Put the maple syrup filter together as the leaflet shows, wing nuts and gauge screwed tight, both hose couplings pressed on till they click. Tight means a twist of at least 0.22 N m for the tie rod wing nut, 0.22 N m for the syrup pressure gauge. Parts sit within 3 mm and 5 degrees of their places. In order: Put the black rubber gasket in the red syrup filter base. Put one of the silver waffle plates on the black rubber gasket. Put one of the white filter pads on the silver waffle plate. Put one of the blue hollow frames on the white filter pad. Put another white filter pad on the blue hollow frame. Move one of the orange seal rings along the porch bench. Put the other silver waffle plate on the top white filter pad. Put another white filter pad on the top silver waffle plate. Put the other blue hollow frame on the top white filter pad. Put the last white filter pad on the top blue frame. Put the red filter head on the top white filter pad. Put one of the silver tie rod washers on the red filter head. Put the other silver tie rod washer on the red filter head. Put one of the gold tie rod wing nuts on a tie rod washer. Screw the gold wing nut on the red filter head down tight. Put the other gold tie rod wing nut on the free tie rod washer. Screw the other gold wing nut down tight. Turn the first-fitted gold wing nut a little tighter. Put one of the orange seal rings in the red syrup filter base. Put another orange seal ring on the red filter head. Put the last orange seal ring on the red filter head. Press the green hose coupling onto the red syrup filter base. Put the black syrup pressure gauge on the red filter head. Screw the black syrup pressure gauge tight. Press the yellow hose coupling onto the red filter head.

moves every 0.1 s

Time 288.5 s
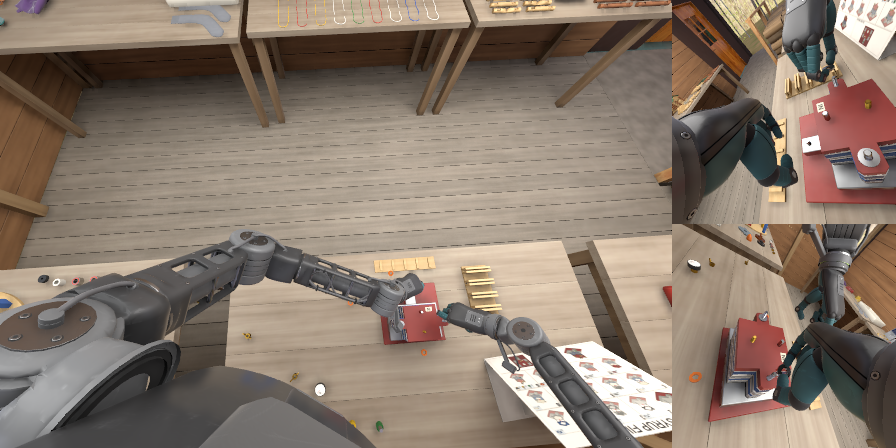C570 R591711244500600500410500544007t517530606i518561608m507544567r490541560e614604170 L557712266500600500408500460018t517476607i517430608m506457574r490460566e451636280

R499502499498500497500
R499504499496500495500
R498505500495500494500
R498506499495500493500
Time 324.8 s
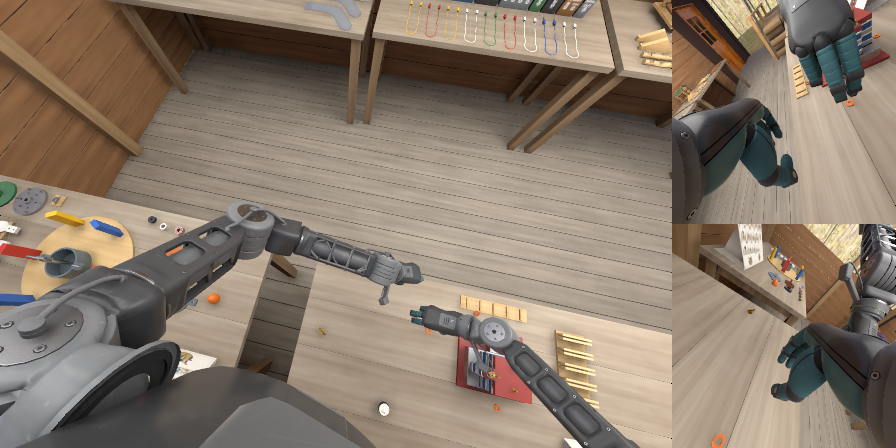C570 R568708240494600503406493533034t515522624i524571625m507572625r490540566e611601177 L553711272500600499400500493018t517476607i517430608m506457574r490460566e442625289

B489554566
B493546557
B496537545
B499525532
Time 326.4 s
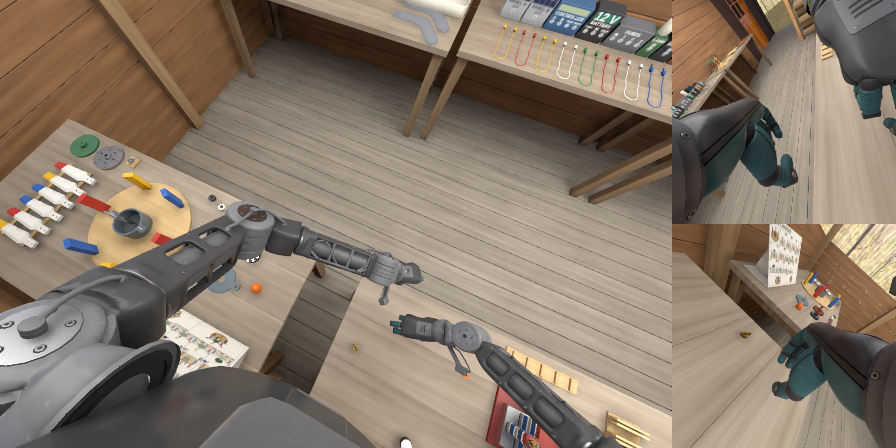C570 R556715235496600502401495516030t515526624i524571625m507571625r490540566e614606177 L559710274500600500400500495018t517476607i517430608m506457574r490460566e454624293

R450526477500484498500t500498500i500499500
R450526477500484498500e484524521
R450526477500483498500
R452525479500484498500
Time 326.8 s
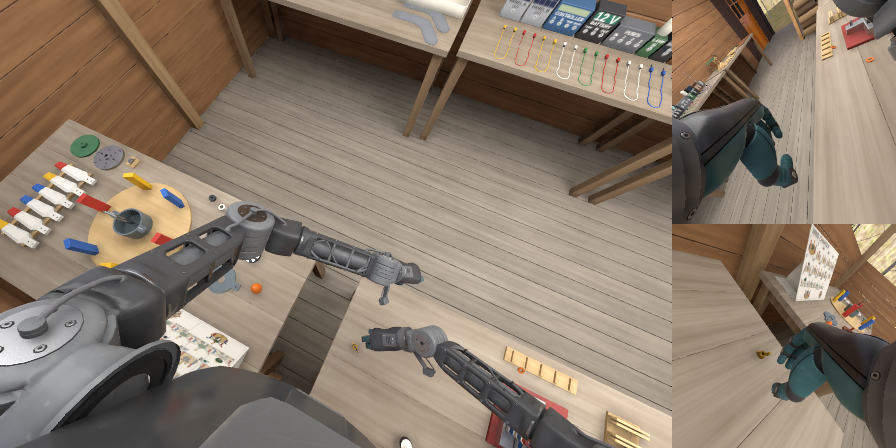C570 R538729225498600501400498491031t515524624i524570625m507570625r490540566e611618185 L561712274500600500400500493018t517476607i517430608m506457574r490460566e456626291

R455524479499485498500
R465518484500488498500
R477512490500492499500
R489506494
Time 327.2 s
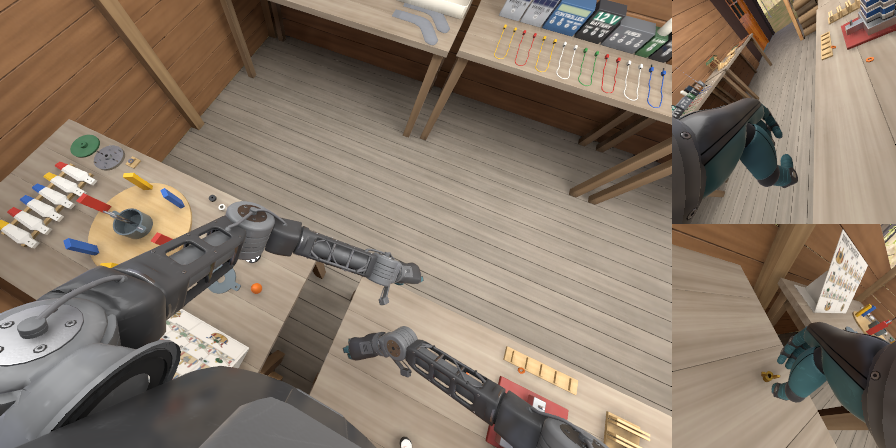C570 R525736219500600500403500476031t515524624i524570625m507570625r490540566e602627191 L561712274500600500400500493018t517476607i517430608m506457574r490460566e456626291

R495502497500499500500
R499501500
hold
hold
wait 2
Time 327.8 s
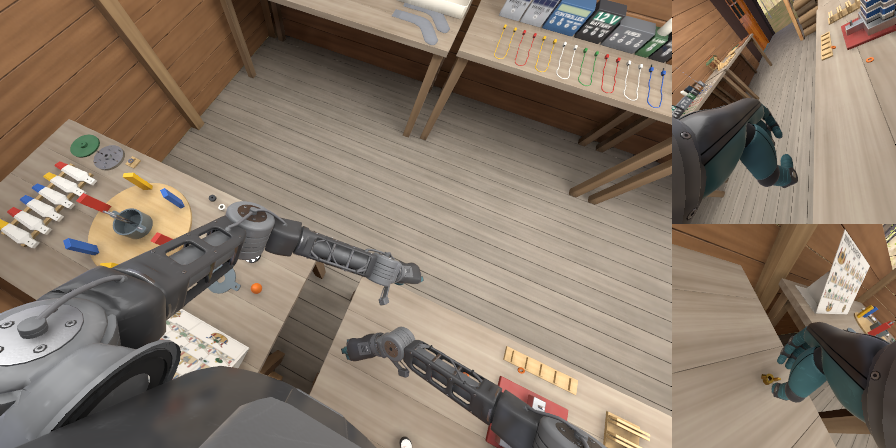C570 R524736219500600501403500475031t515524624i524570625m507570625r490540566e601628191 L561712274500600500400500493018t517476607i517430608m506457574r490460566e456626291

R499506499500494500500
R499512499500488500500
R498517499500489500500
R499519499500494500500
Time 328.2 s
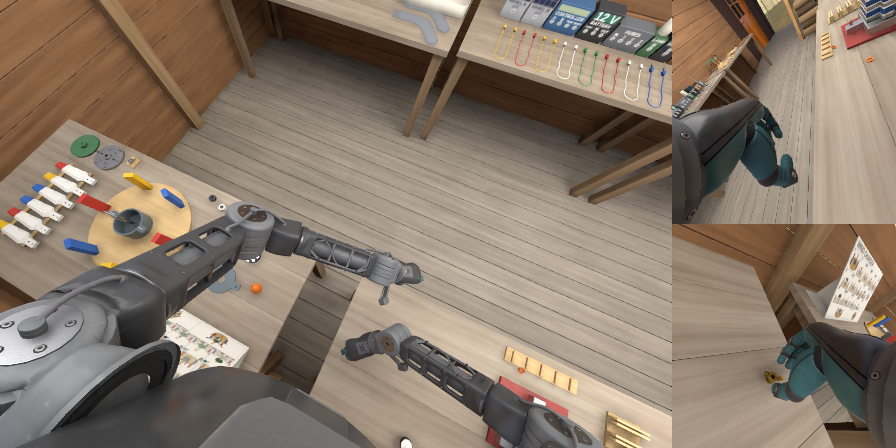C570 R524740219500600501407500464031t515524624i524570625m507570625r490540566e598630195 L561712274500600500400500493018t517476607i517430608m506457574r490460566e456626291

R499518498
R500514500500499500500
R500508501
hold
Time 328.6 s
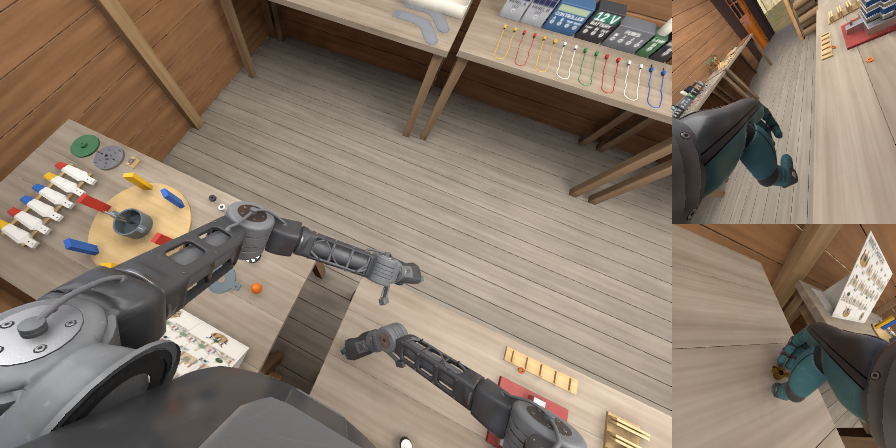C570 R524747218500600500408500462031t515524624i524570625m507570625r490540566e594633196 L561712274500600500400500493018t517476607i517430608m506457574r490460566e456626291

R500500500
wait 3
R500501500
R500503500
R500505500
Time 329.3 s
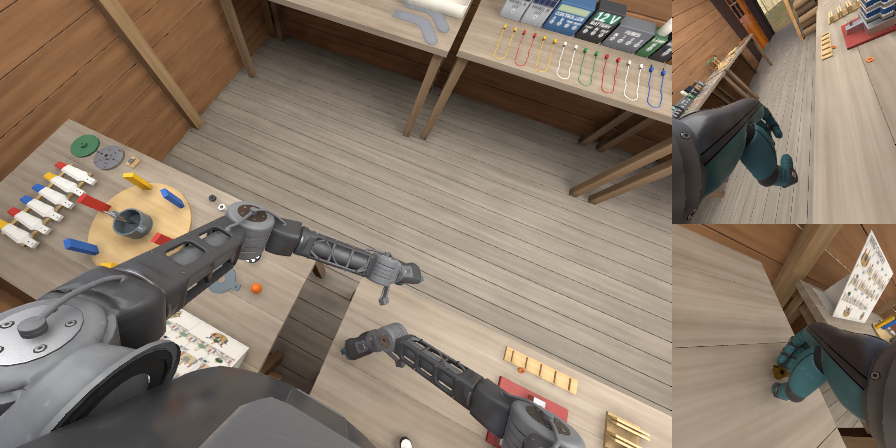C570 R524747218500600500408500462031t515524624i524570625m507570625r490540566e594633196 L561712274500600500400500493018t517476607i517430608m506457574r490460566e455626291

R500506500
R500500500
hold
hold
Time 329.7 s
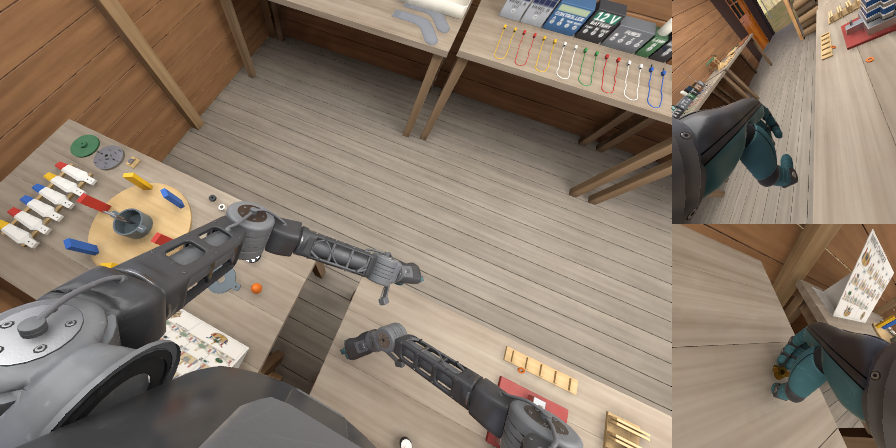C570 R524747218500600500408500462032t515524624i524570625m507570625r490540566e593634196 L561712274500600500400500493018t517476607i517430608m506457574r490460566e456626291

R501500500
hold
hold
R501499499
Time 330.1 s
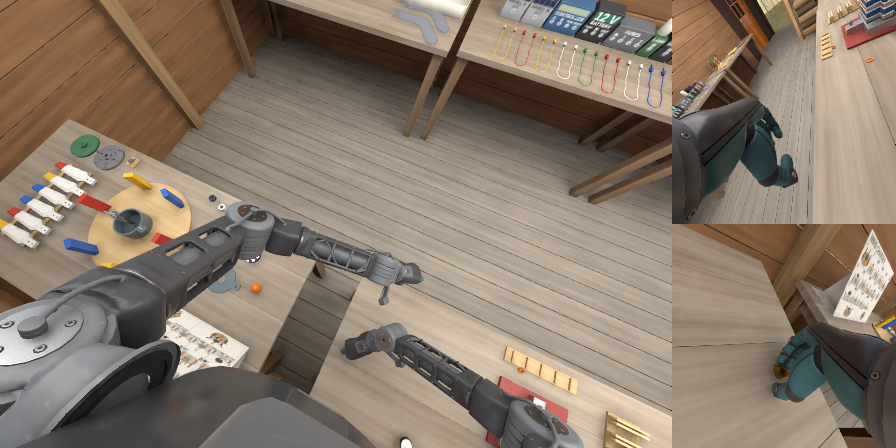C570 R524747218500600500408500462031t515524624i524570625m507570625r490540566e593634196 L561712274500600500400500493018t517476607i517430608m506457574r490460566e455626291

R501498498t500503500i500496500m500496500
Rt500504500
Ri500496500m500496500
Rt500503500i500496500m500496500
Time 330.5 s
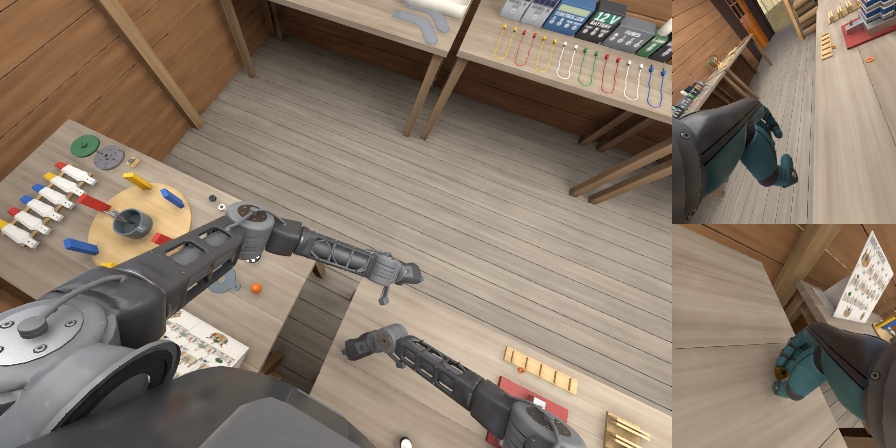C570 R524747218500600500408500462023t515527624i524566625m506566625r490540566e594633195 L561712274500600500400500493018t517476607i517430608m506457574r490460566e455626291

Rt500503500i500496500m500496500
Rt500503500i500496500m500496500
Rt500503500i500496500m500495500
Rt500503500i500496500m500495500
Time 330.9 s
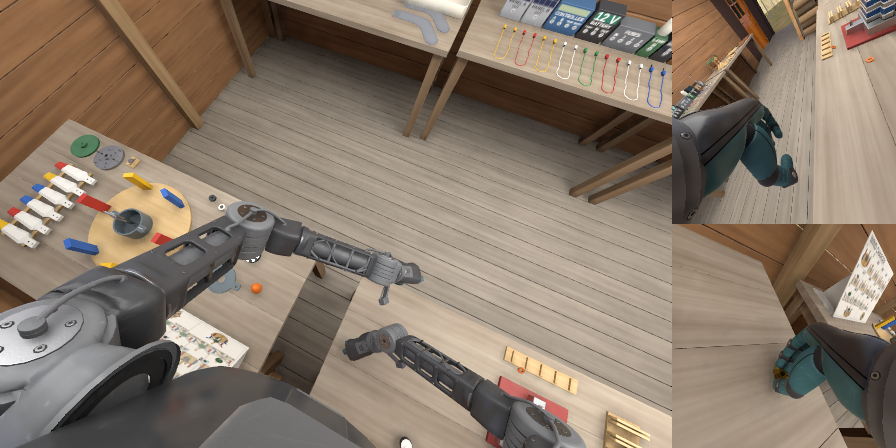C570 R524747218500600500408500462015t515531624i524561625m507561625r490540566e594633195 L561712274500600500400500493018t517476607i517430608m506457574r490460566e455626291

Rt500503500i500495500m500495500
Rt500501500i500495500m500499500
Rt500499500i500495500
Rm500501500
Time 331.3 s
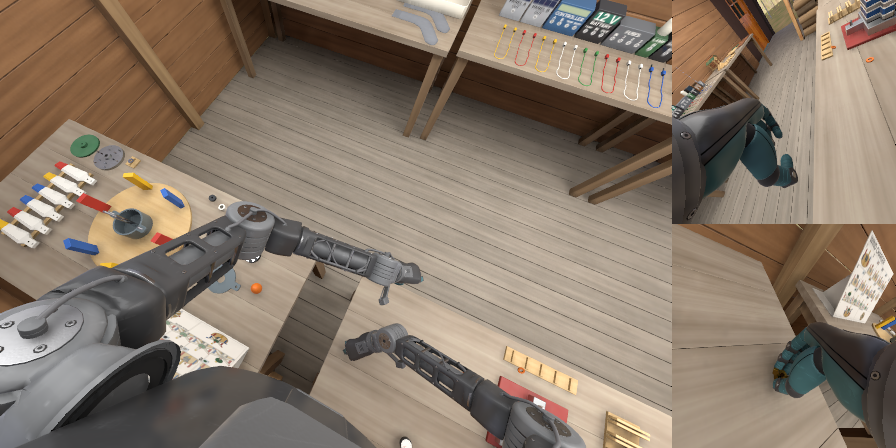C570 R524747218500600500408500462013t515530624i524556626m507559625r490540566e594633195 L561712274500600500400500493018t517476607i517430608m506457574r490460566e455626291

Rt500506499i499499499m500496499r500500499
Rt501512497i499498499m499494498r500500497
Rt501508498i499500499m499496498
Rt500508498i499498499m500496498r500500497
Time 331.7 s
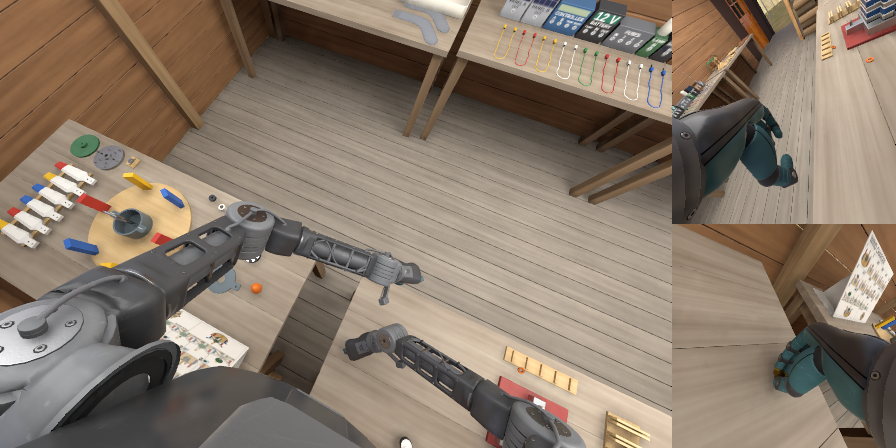C570 R524747218500600500408500462010t516533624i523557625m506559625r490541564e594633195 L561712274500600500400500493018t517476607i517430608m506457574r490460566e455626291

Rt500508498i499496499m500495498r500500497
Rt500509498m500494498r500500497
R500496500t500509497i500496498r500500497
R500491500t500510497r500500497
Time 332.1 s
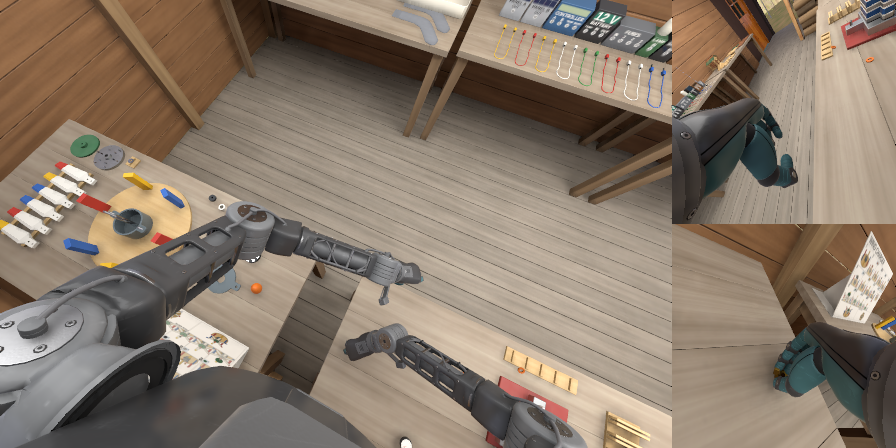C570 R524746218500600500408500462009t516533624i524556625m506558626r490541560e594633195 L561712274500600500400500493018t517476607i517430608m506457574r490460566e456626291

R500484500
R500477500m500494497r500501497
R500466500t500510497
R501456499m500493497
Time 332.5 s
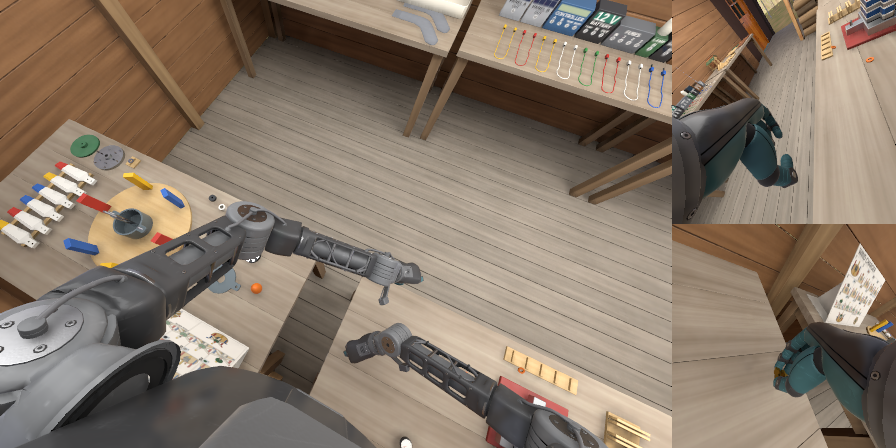C570 R524737218500600501408500462009t516533624i524555624m507559625r490541557e600629194 L561712274500600500400500493018t517476607i517430608m506457574r490460566e455626291

R501451499t500511497r500501499
R500450500499500500500t500512496i499496499
R499450500t500513496m499492496r499501499
R500452500e517480497
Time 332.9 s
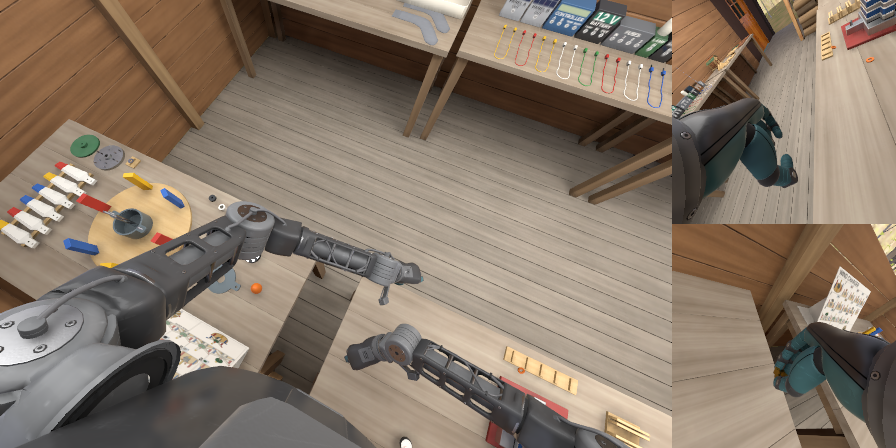C570 R524713218500600500407500462008t516533624i524555625m507559625r490543556e609620190 L561712274500600500400500493018t517476607i517430608m506457574r490460566e455626291

R500461500
R500472500
R500486499
hold
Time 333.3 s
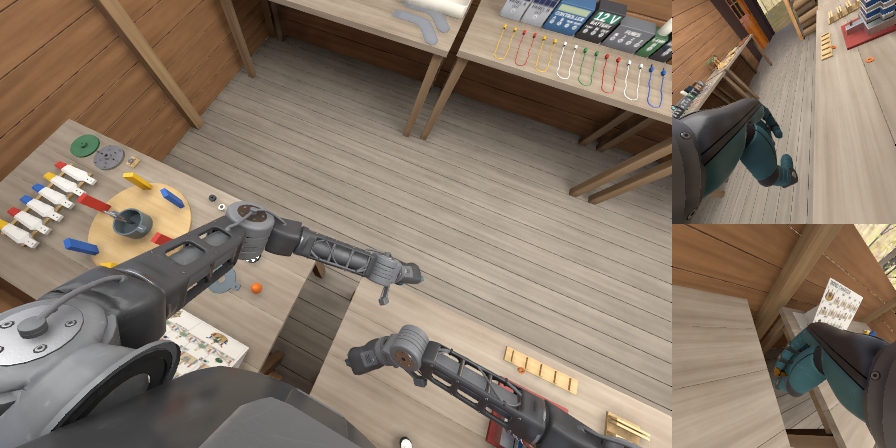C570 R521701218500600500407500463008t516533624i524555625m506558625r489543556e610613189 L559710274500600499400500495018t517476607i517430608m506457574r490460566e454624293

hold
R499500500
hold
Re496506491
Re492511481
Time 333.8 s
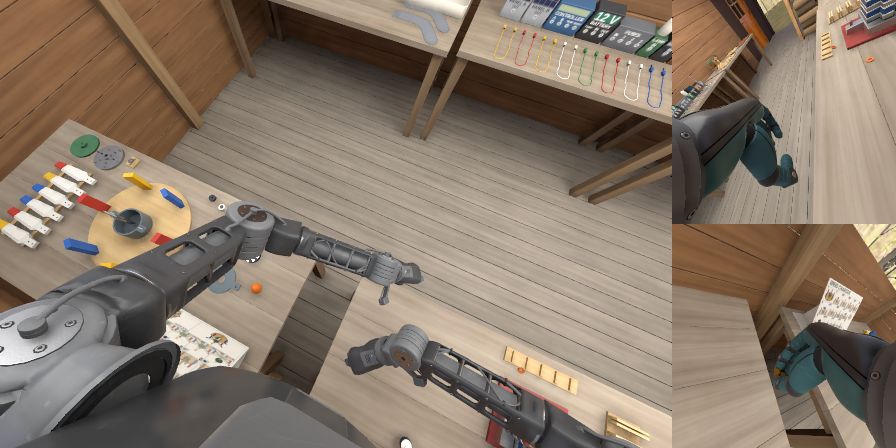C570 R521701218500600500407500463008t516533624i524555625m506558625r489543556e610614188 L559710274500600500400500495018t517476607i517430608m506457574r490460566e454624293

Re490513476
R500500501e489513477
Re488513477
Rt499512496e486513477
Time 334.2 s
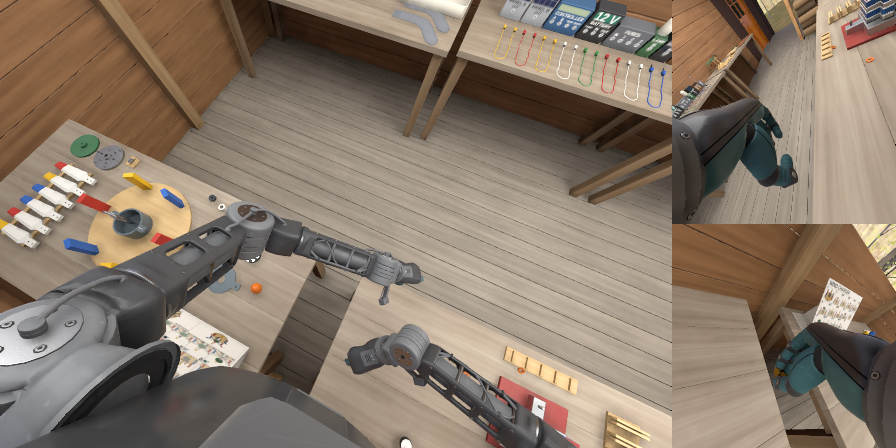C570 R524703218500600500407500462008t516533624i524555625m506558625r489543556e608621178 L561712274500600499400500493018t517476607i517430608m506457574r490460566e456626291

R500500500e485512478
Re484512478
Re483512478
R500500500e481512478
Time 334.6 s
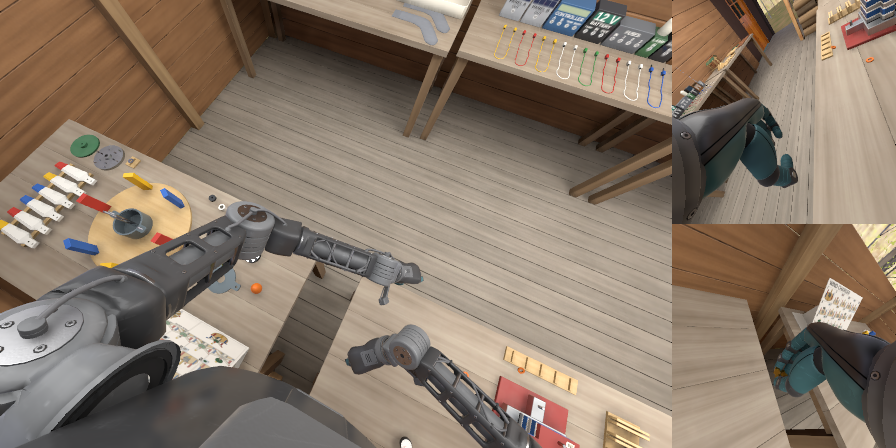C570 R524703218500600499407500462008t515534624i524555625m506559625r489543556e602626169 L561712274500600499400500493018t517476607i517430608m506457574r490460566e456626291

Re479512479
Re477511479
Re475511479
Re474511480
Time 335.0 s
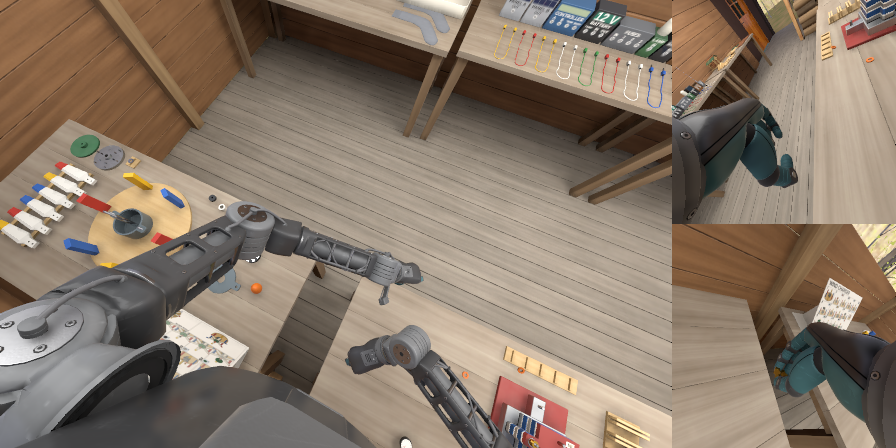C570 R524703218500600500408500462008t515534624i524555625m506559625r489543556e592631160 L561712274500600499400500493018t517476607i517430608m506457574r490460566e456626291

Re480508485
R500500500
R501500501501500499500
hold
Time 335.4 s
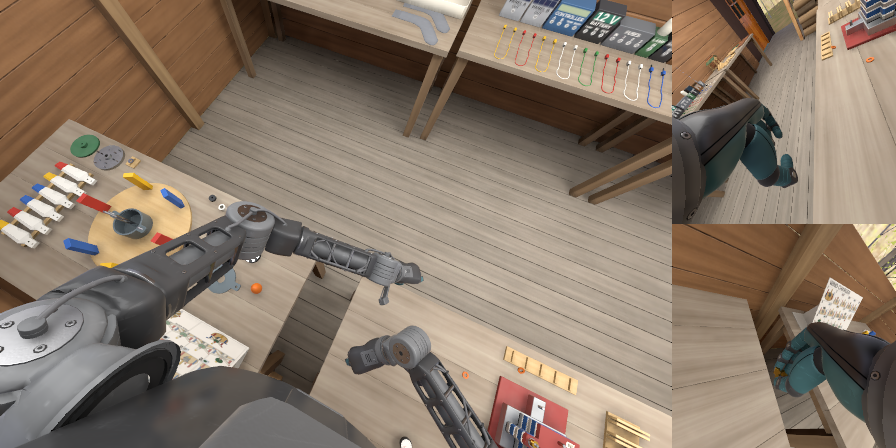C570 R524703218500600500408500462008t515534624i524555625m506559625r489543556e587633156 L561712274500600500400500493018t517476607i517430608m506457574r490460566e456626291

hold
hold
B500497497
B500489490
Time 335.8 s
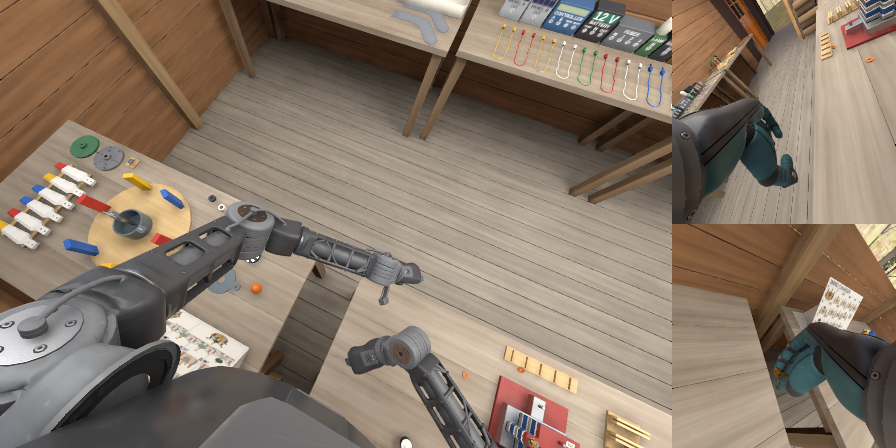C570 R524703218500600500407500462008t515534624i524555625m506559625r489543556e587633156 L561712273500600500400500494018t517476607i517430608m506457574r490460566e456626291

B500478481
B500467472
B501457464
B503449457
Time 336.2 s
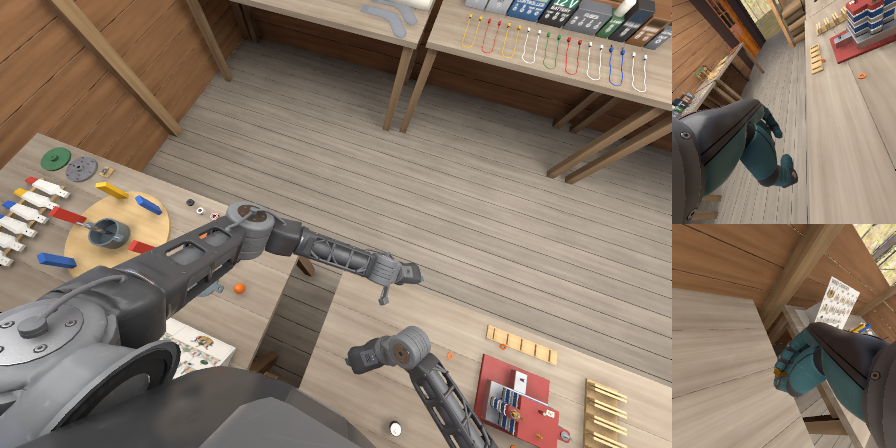C570 R521704217500600500407500464008t515534624i524555625m506559625r489543556e581634157 L559713273500600500400500495018t517476607i517430608m506457574r490460566e450627293

B505442452
B507437447
B510434444
B514432442
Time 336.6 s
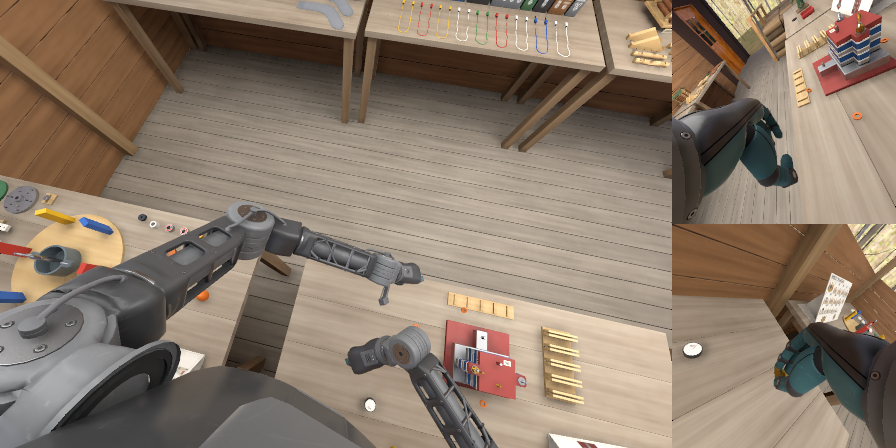C571 R522703215500600500407500464008t515534624i524555625m506559625r489543556e581633155 L560712270500600500400500496018t517476607i517430608m506457574r490460566e450626291

B516433442
B518435443
B520440446
B521445450
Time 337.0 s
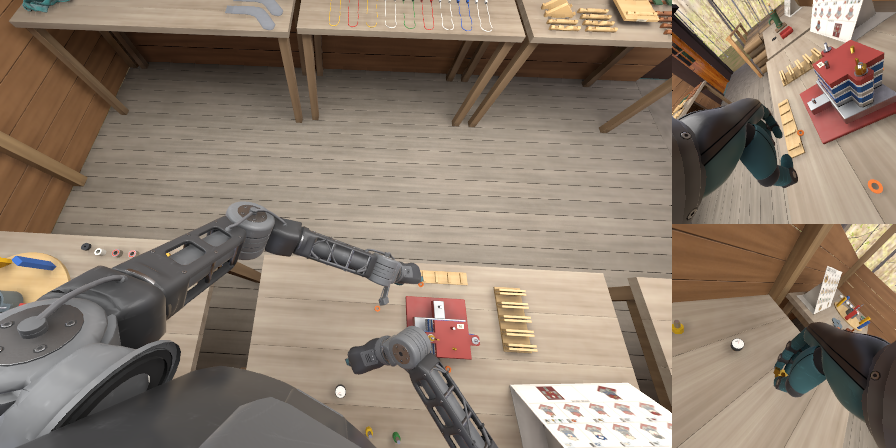C571 R517701218500600500407500462008t515534624i524555625m506559625r489543556e580631156 L555710274500600500400500494018t517476607i517430608m506457574r490460566e449624292

Rt498512496i499497499m500491495 B520453456
B518461463
B515470471
B512479479
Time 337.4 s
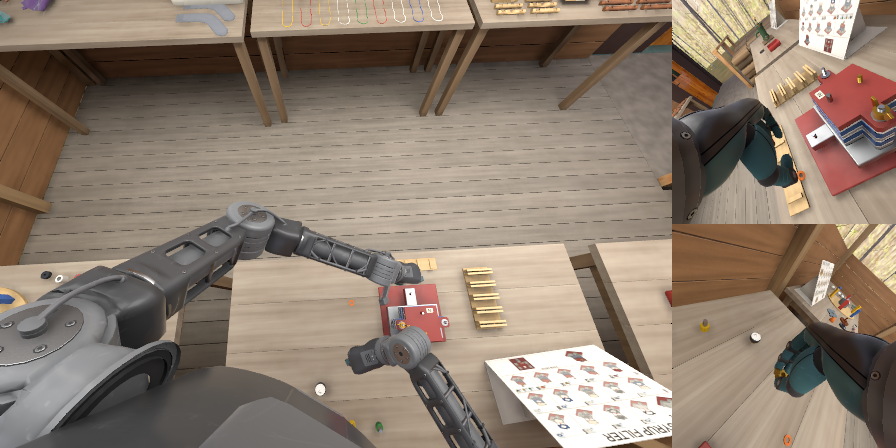C571 R521702215500600500407500463008t514533624i524555625m507559625r489543556e583632152 L559711270500600500400500495018t517476607i517430608m506457574r490460566e454625290

B507489488
hold
hold
hold
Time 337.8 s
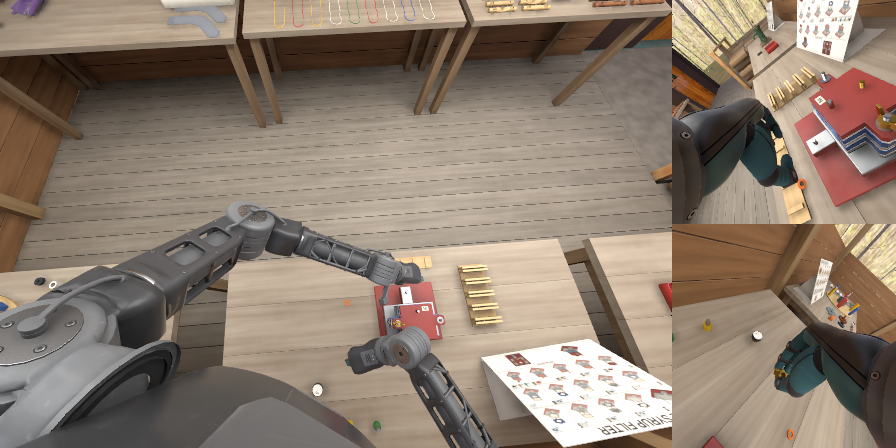C571 R519701217500600500408500462009t514533624i524555625m507559625r489543556e582631155 L556710273500600500400500494018t517476607i517430608m506457574r490460566e451624291

hold
Rt501512496
hold
hold
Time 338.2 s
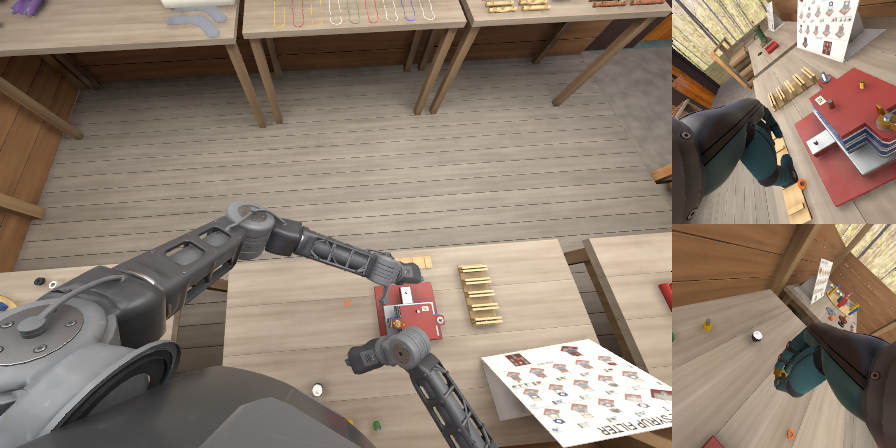C571 R519701217500600500408500462009t515533624i524555625m507559625r489543556e582631155 L556710273500600500400500494018t517476607i517430608m506457574r490460566e451624291

R512500504500496500500 L509500501
R525501509500492500500 L517500503500499500500
R541502515500488500500 L521499504
R548503518500485500500 L515499503
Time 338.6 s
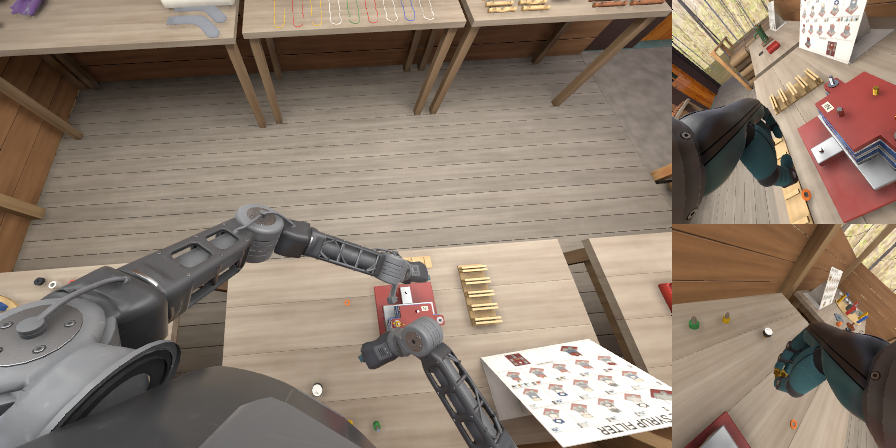C571 R531702221500600500413500450009t515533624i524555625m507559625r489543556e586630159 L562710274500600499400500493018t517476607i517430608m506457574r490460566e456623289

R554503520500483500500 L509500502
R556502521500483499500 L504500501
R556502521500483499500
R556503520500483500500
